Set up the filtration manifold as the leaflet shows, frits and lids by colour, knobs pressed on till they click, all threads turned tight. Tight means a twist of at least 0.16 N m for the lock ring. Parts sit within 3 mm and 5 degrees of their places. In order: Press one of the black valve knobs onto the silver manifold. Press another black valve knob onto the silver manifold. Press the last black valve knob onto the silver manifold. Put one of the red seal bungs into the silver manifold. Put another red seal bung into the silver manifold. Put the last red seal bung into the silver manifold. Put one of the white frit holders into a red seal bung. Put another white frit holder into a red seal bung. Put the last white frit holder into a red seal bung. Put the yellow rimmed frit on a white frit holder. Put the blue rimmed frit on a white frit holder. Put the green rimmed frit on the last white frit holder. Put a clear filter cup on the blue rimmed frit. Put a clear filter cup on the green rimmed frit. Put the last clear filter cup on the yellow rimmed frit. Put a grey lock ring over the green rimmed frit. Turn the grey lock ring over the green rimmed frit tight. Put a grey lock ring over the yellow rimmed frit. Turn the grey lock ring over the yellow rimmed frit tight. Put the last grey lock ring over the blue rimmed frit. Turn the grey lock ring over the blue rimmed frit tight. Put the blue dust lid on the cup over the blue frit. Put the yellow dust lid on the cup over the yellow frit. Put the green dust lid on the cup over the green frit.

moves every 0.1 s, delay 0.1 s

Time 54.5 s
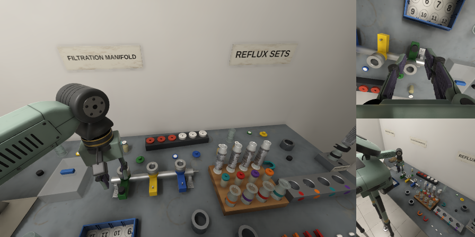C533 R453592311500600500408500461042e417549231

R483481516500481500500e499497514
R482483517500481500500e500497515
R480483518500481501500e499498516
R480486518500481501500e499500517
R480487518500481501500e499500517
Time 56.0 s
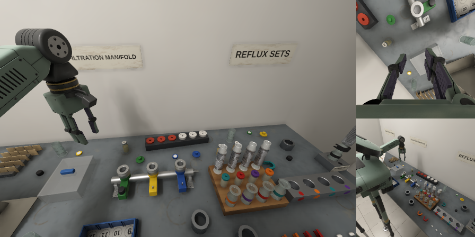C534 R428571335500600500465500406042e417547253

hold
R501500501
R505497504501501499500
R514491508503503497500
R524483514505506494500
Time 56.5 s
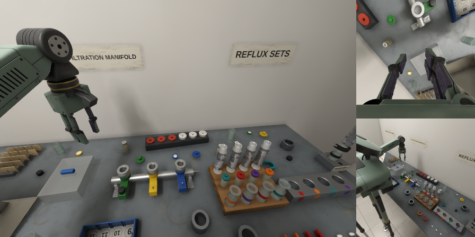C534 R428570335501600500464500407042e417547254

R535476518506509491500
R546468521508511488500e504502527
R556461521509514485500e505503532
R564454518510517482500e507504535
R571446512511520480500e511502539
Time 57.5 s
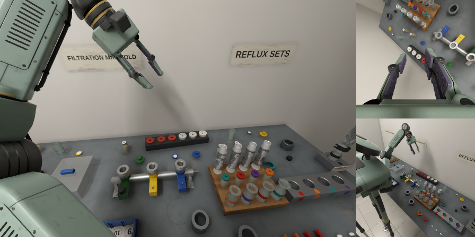C534 R485525344560579510437554445042e427547286

R539427454504535469500e532505545
R523431451502536469500e534505542
R507436450500537469500e537506540
R492444455499537470500e538507537
R479454463498536472500e538507533
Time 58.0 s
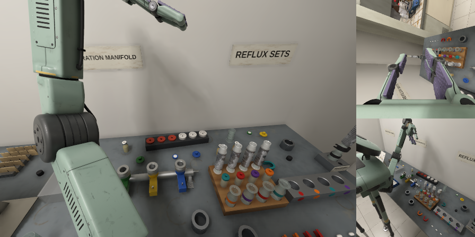C533 R503489321586539466455588485042e444549308

R469462471497535474500e537506529
R464471481497534477500e538506525
R461478490496532478500e536505523
R463486499496528481500e533506518
R465491504497524484500e531505514
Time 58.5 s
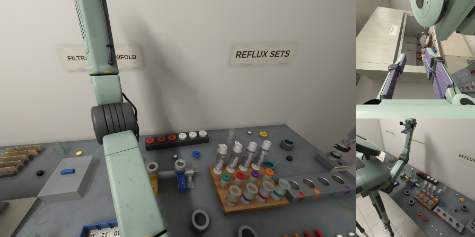C534 R488470308560503420491600497042e462551321

R472495507497520487500e525503511
R478498507498516490500e519503508
R485500507498512493500
R491500504499507496500
hold
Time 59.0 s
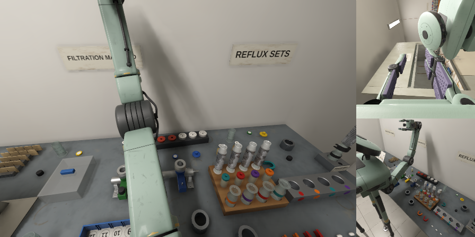C534 R474468311530489405511599492042e473553326

hold
hold
hold
R500500500
R497500496501502499500
R489502487505506496500
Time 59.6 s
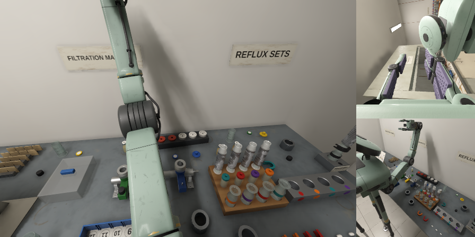C534 R473468311528488405513599492042e474553327

R478505475510512492500
R465510466515519489500
R453520462519524486500e524492503
R442533465523529483500e530491503
R433549474526533481500e533491502
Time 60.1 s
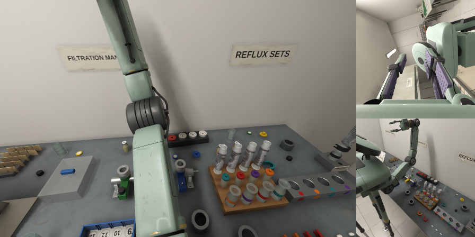C533 R456474296498510400531595509042e480551327

R429567489530535478500e535491500
R433583508532536475500e538490499
R445594528533535474500e540489497
R462601545533533473500e539491496
R480605558533531472500e540491494
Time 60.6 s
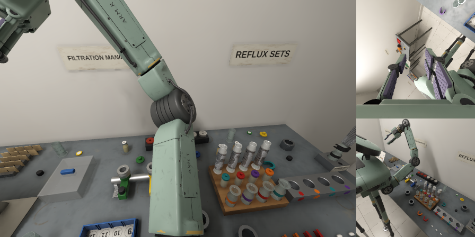C533 R424513297462566435575563521042e497546328

R500599564531527473500e538491492
R517590564528522474500e535491491
R529576558523518476500e530492491
R534563549519514478500e526493491
R533549538515511482500e520495492
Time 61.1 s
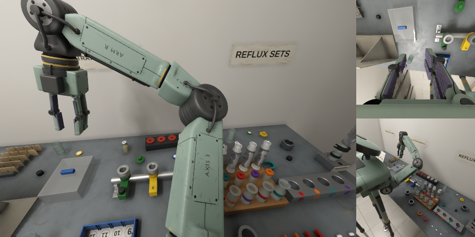C534 R429559328485598487599516504042e515543324

R526532526510507487500e514496494
R517518515506504493500
hold
R501501501
hold
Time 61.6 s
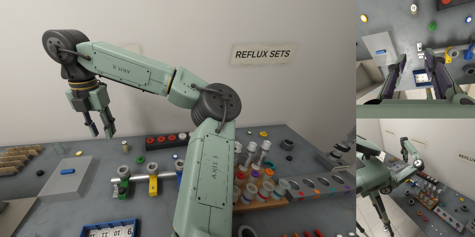C534 R438571337499600500600501497042e522542322

R500500500
R499501500
R491504500
R480508499
R468513499
R459516498
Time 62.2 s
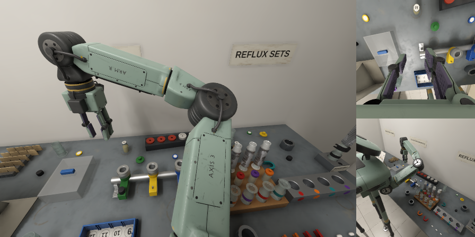C533 R435573337500600500600500497042e519542323

R453519498
R449520498500499500500
R449521498
R448521498
R448521498
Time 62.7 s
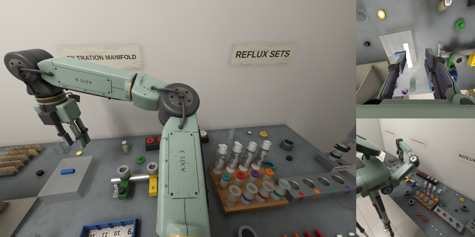C534 R411582336501600499600499498042e497544326

R447521497501499501500
R448521498
R448522498
R449523498
R451524498
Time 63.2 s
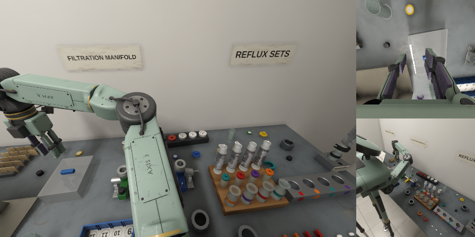C533 R384593335501600499600499498042e472549324

R454526498
R458527499501499501500
R470526500
R482524500
R492518500
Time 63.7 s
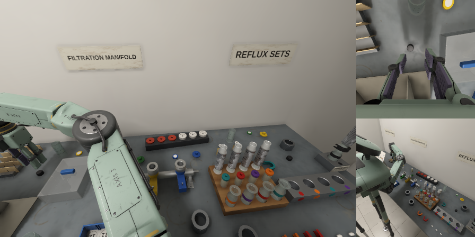C533 R362607334501600500600499499042e450558317

R497511500
R500504500500500500500
hold
hold
hold
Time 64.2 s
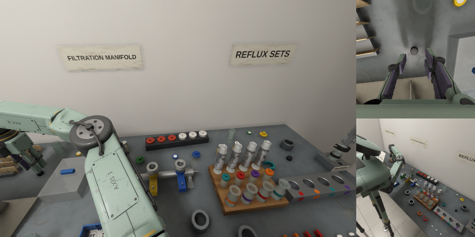C534 R360612334500600500600500499042e448561317

R498510502
R496520504500500500488
R497524504
R498518502
R500509500
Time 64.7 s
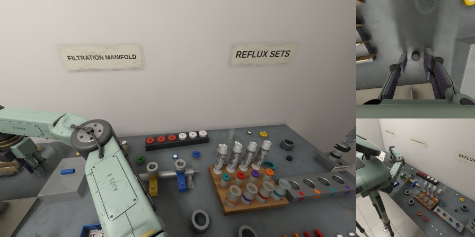C534 R359619335500600500600500499034e447564317

hold
hold
R500500500500500500470
hold
hold
hold
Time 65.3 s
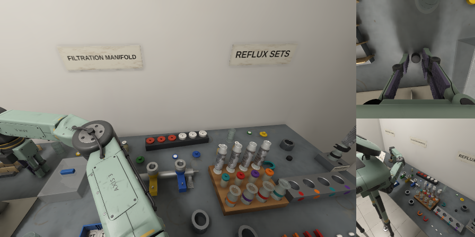C534 R359621335500600500600500499027e447565317

hold
hold
hold
hold
hold
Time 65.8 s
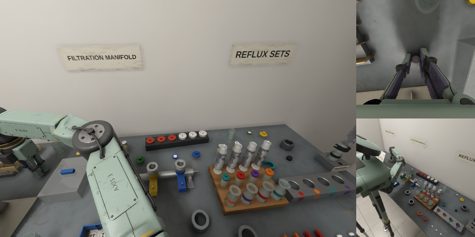C534 R359621335500600500600500499019e447565317

hold
R500489500
R500477500
R502467500
R506464499
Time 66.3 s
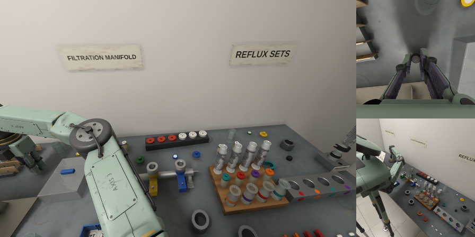C533 R359615335500600500600500499019e447563316

R520466497
R534472494
R547480492e551488524
R554486490499500500500e556490523
R558490490
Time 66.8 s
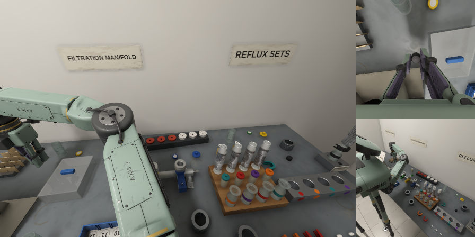C533 R374600332500600501600500499019e460554322

R558492490
R559494489
R557495489
R557496490
R559495489
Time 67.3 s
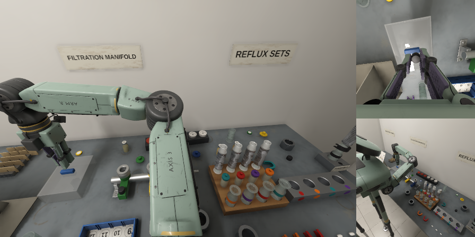C534 R404596327499600501600501499019e491549328

R559495489
R558495489e555502494
R558495490e555505491
R559495490e556506487
R559496489e556507483
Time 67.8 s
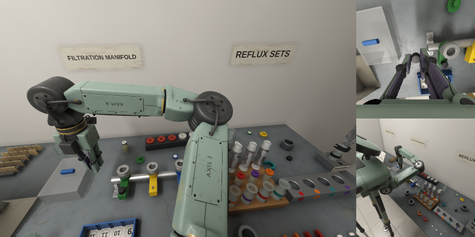C534 R434594322499600501600501499019e520548326

R557496489e553508480
R558496489e553512477
R558497489
R555499490e550508466
R552501491e548502459
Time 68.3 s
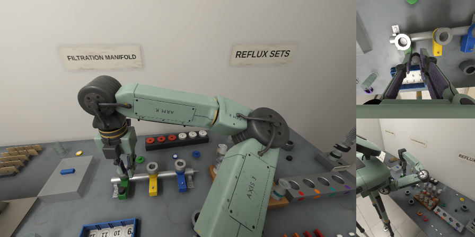C534 R464592316499600501600501499019e548554315

R540505493e537503466
R528510495e526502473
R513510498e513497483
R505508499e505493489
R501504500e502495495
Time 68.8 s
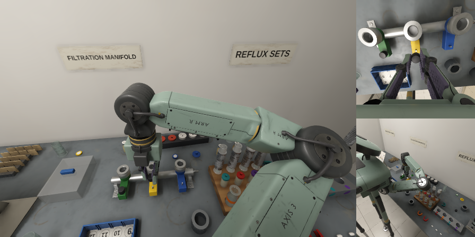C534 R479595313500600500600500499019e566554299

R500502500e501498498
R500501500
hold
hold
hold
R500510500
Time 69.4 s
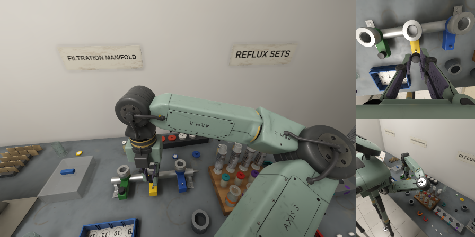C534 R479596313500600500600500499019e566553298

R499520500
R499523500
R500520500
R500517500
R500516500
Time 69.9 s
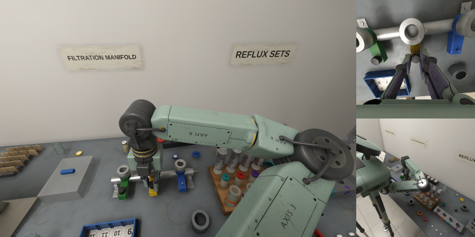C533 R479606313500600500600500499019e567557298

R500514500
R500513500
R500514500
hold
hold
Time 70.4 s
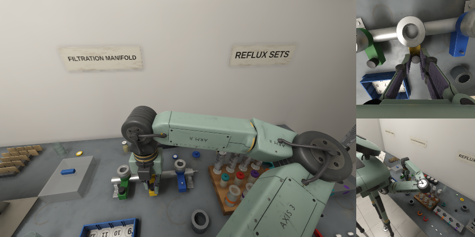C533 R479609314499600501600501499020e568558299

hold
R500507500
R500503500
R500500500
R500498500
R500497500
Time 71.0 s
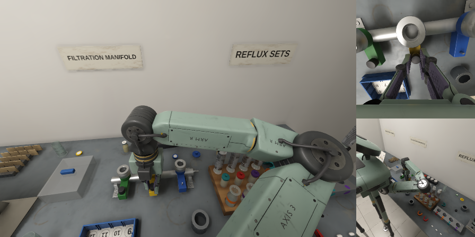C534 R479608313500600500600500499019e568558298

hold
hold
R500497500500500500511
hold
hold
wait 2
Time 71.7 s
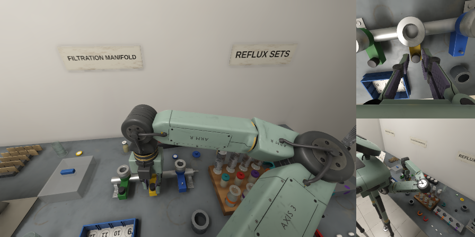C533 R479608313499600500600501499030e568558298

hold
R500495500
R500485500
R505477499500500500511
R513476498
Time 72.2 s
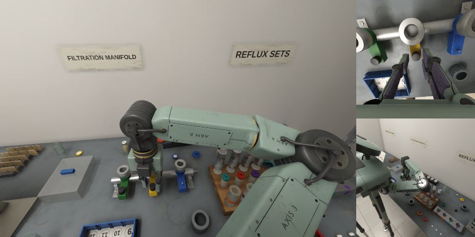C534 R479604313499600500600501499030e567557298

R526478496
R540480494e525498457
R549482492e528494441
R554482491e526493433
R555485493499500499500e520495434
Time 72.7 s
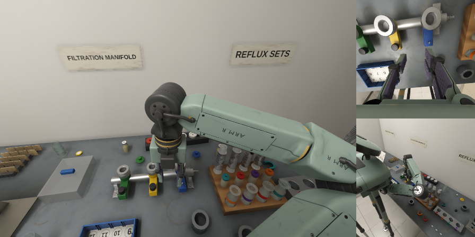C533 R497593310499600501600501499041e577555280

R556488497e514495435
R557490500e508497441
R558491503e504496445
R558494507e499493453
R558496510e497494463
